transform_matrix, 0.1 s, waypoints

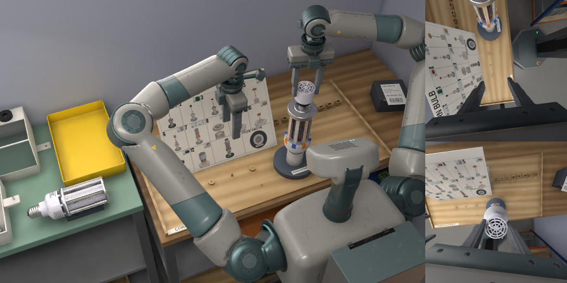R 498 -166 376, 0 0 -100, -27 -96 0, 57. L 500 85 317, 0 0 -100, -100 1 0, 66. Base. Camera -465 514 1468, 61 -23 -76, -38 -93 -2
right matrix: 0.963 -0.269 0.002 0.498 -0.269 -0.963 -0.003 -0.166 0.003 0.003 -1.000 0.376; gripper: 0.057
left matrix: -0.013 -1.000 0.001 0.500 -1.000 0.013 0.000 0.085 0.000 -0.001 -1.000 0.317; gripper: 0.066
base: 0.000 0.000 0.000

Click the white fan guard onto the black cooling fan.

right matrix: 0.963 -0.268 -0.001 0.498 -0.268 -0.963 0.001 -0.166 -0.001 -0.001 -1.000 0.338; gripper: 0.048
left matrix: -0.013 -1.000 0.003 0.499 -1.000 0.013 -0.006 0.086 0.006 -0.003 -1.000 0.317
